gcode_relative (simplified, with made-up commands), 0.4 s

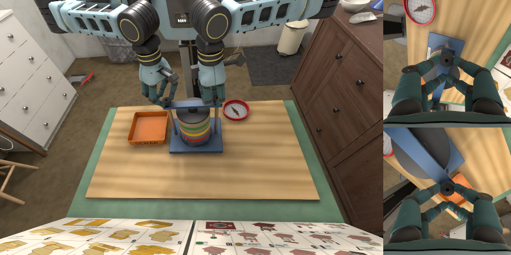R 457 -101 1022, 0 0 -100, 76 -65 0, 19, tips 18 -17 130, 19 18 131, -19 6 127, -19 -5 126. L 474 48 1023, 0 0 -100, 97 23 0, 19, tips 18 17 131, 19 -18 131, -19 -7 127, -19 4 127. Base. Camera 853 37 1404, -58 -9 -81, -3 100 -9

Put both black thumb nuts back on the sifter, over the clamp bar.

T1 G91 G1 X-2.8 Y13.5 Z-0.6 A-0.1 B-0.1 C-50.1 S4.2
T2 G91 G1 X-15.5 Y5.4 Z-0.1 A0.1 B0.1 C-49.8 S4.1
